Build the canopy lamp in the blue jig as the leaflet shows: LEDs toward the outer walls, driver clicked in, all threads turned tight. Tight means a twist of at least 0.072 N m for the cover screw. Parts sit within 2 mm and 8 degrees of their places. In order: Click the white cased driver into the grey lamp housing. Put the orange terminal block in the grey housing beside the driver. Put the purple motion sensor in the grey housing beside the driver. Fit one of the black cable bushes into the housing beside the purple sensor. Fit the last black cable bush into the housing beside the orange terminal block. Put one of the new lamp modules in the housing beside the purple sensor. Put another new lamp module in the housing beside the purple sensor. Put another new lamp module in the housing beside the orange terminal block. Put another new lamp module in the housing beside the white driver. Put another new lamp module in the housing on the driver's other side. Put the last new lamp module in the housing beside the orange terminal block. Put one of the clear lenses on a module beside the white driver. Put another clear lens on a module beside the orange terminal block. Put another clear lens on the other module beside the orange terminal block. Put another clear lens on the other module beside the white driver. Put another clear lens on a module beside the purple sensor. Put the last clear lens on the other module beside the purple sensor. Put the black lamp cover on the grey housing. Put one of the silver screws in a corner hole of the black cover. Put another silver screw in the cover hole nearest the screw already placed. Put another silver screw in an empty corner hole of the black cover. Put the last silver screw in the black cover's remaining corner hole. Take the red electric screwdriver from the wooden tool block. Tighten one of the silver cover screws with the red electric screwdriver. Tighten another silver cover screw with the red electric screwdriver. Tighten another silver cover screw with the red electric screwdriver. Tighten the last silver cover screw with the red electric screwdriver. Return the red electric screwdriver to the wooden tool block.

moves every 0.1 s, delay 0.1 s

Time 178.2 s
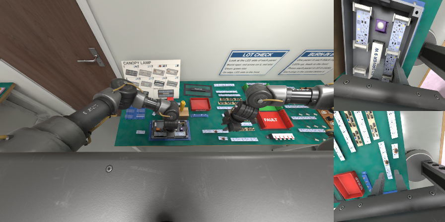C561 R586662313500600500501500400027e638565298 L504691311500600500500500400027e453592324

hold
L500499500
L500496500
L500486500
L499475501500499500509
L494469501500494499500
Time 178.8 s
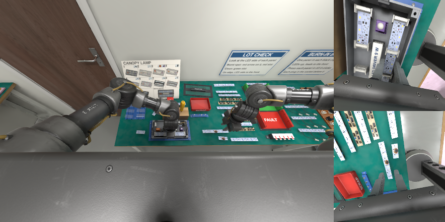C561 R586663313500600500501500400027e638565298 L504689311500600500500500400027e452590324

L489471501501487498500
L486481502502476497500
L485490503503466496500
L482497503504461496500
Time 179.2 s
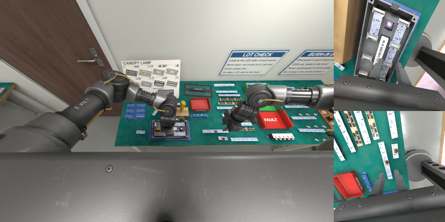C561 R586663313500600500501500400027e638565298 L501678312503600502518502402036e446585328

L481499504504461496500e481500501
L480499504505461497500e487494503
L479499505506460498500e491495503
L478499504506460498500e500493503
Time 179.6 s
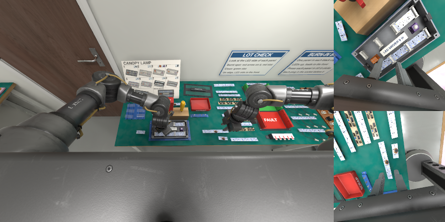C561 R586663313500600500501500400027e638565298 L493677313505599510567504426036e438586328

L477500504506460499500e509485506
L478499504506461500500e516484505
L477499504506461501500e520484504
L477499503506461502500e523484503
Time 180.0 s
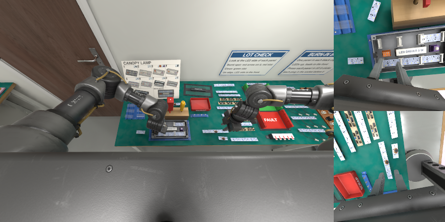C561 R586663313500600500501500400027e638565298 L484677315498598520596507474036e440581330

L476499502506460503500e524484503
L476498502505460504500e521488501
L476499502504460505500e519489500
L476499501504460505500e513491500
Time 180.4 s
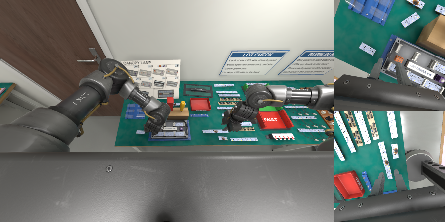C561 R586663313500600500501500400027e638565298 L474676316482596523595510530036e448575331

L475499500504460506500e507492501
L476498500503461506500e500493502
L477498500501461506500e493497502
L477499498500461506500e486501502
